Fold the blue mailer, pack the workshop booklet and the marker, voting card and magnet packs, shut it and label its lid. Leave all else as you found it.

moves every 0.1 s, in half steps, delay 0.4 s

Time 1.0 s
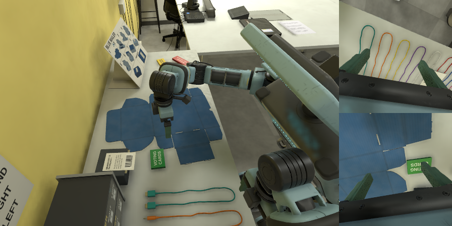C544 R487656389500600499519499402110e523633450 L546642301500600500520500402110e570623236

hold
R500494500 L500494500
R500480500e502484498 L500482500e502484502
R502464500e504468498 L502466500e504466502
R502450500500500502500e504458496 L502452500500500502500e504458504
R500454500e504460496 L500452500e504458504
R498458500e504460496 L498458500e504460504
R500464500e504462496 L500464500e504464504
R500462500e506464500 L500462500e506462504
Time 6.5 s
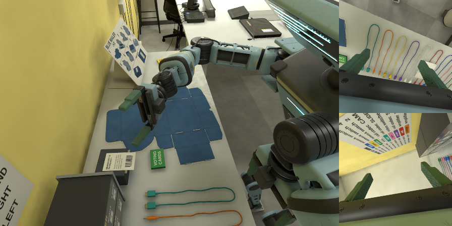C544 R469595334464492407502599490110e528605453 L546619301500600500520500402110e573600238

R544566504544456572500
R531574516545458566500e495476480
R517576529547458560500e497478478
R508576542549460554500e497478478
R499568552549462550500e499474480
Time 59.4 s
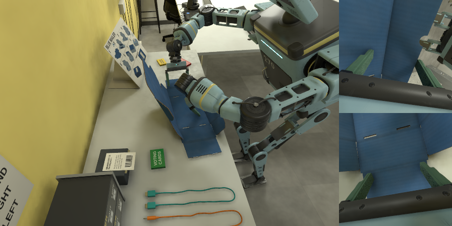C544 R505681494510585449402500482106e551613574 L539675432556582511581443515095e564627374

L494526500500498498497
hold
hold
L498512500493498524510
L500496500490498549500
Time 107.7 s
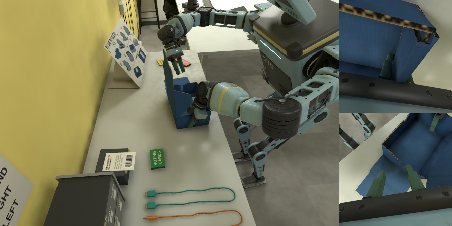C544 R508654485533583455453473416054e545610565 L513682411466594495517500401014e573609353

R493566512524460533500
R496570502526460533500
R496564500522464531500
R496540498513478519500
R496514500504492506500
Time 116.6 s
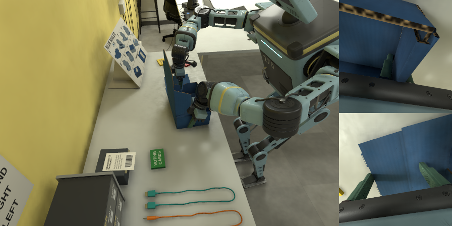C544 R504679499496597522516523404103e541608555 L513682411466594495517500401014e573608353

R501512480536500504497
R501518484522500503497
R499524490508498502497
R500526492500498500497
hold
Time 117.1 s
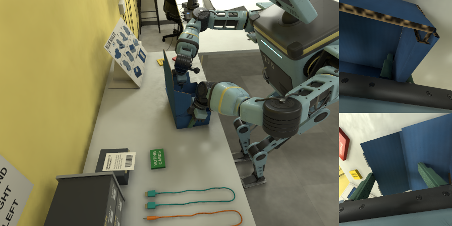C544 R505675496491584554514555417096e536605537 L513682411466594495517500401014e573608353

R500528494498500498497
R500524494498500498508
R500512494e500496498
R498496496494500498500
R496476498476504501500
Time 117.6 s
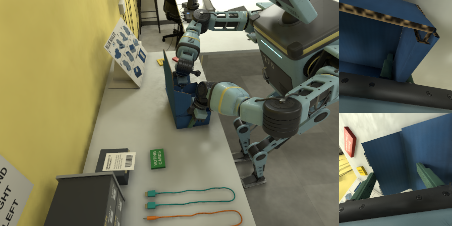C544 R505674495490579560513561422092e535605531 L513682411466594495517500401014e573608353

R492458508458510506460
R489450525450514509460
R488456531450512507460
R484470539450512507460
R482490547450512507460
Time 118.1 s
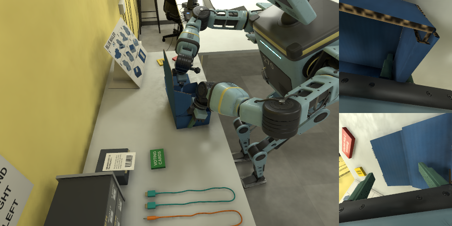C544 R505670496490585552511552416099e536603534 L513682411466594495517500401014e573608353

R483504553450514507460
R483514553450514507466
R484526547452512506500
R486536539452512506500
R489546525450512507500
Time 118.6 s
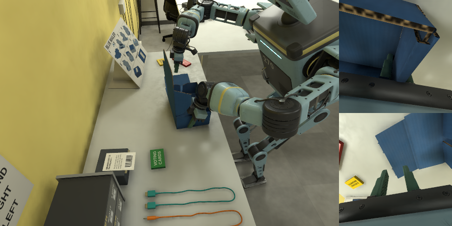C544 R501662506487599509498509400027e545600565 L513682411466594495517500401014e573608353

R494554508450512507500
R498558500450512507500
R498554494454512506500e537528526
R495540478466508506500
R492524460480502503500
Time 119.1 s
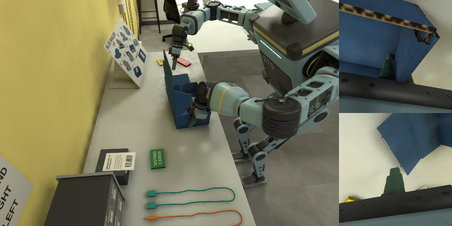C544 R498671516480592466487463408000e562610587 L513682411466594495517500401014e573608353

R497510444488496503500
R503500440490492503500
R505490444492490502500
R507490444494488502500
R505486446498488502500
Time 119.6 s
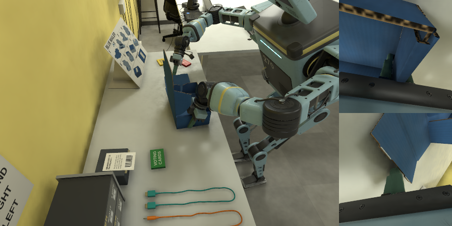C544 R498680510473576441484436425000e569617592 L513682411466594495517500401014e573608353

R505480450502486502500
R505468446504486504500
R500456452506488506500e473476479
R501456450508488506500
R503460446514488507500
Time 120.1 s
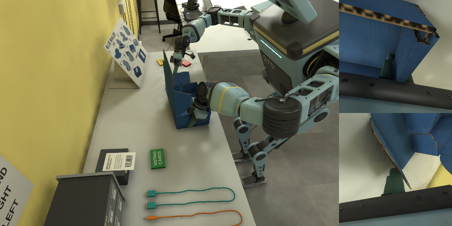C544 R499674500476572434492431428000e566618589 L513682411466594495517500401014e573608353

R503466440523490511500
R505474436529492513500
R507484436541492516500
R505490438551492517500
R503494444553496515500e443446395
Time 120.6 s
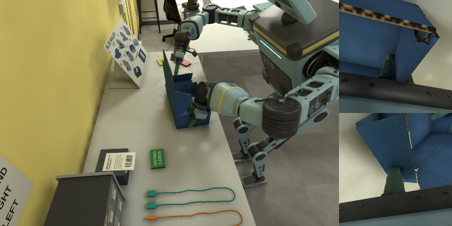C544 R501663486479576439505438422000e558613583 L513682411466594494517500401014e573608353

R502498454551500513500e453448392
R502502462549500512500
R500506468543500510524
R497506486528500507500
R492504506514502503540
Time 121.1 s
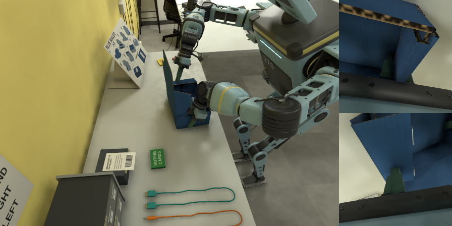C544 R503659470470591471516475405000e544602562 L513682411466594494517500401014e573608353

R491502520504502500532
R491502524500500498539
R491504524494500498500
R493508522488500499516
R495514516478500497500
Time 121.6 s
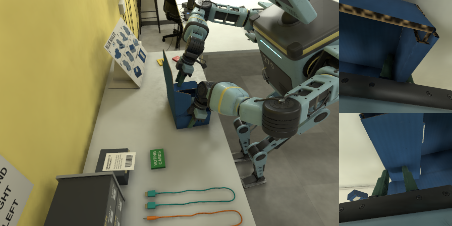C544 R503659467464593496517502401038e538596543 L513682411466594494517500401014e573608353

R496518506470500494492
R498520498464500494500
R499518490462500494481
R499516484468500494500
R501516482480500495493
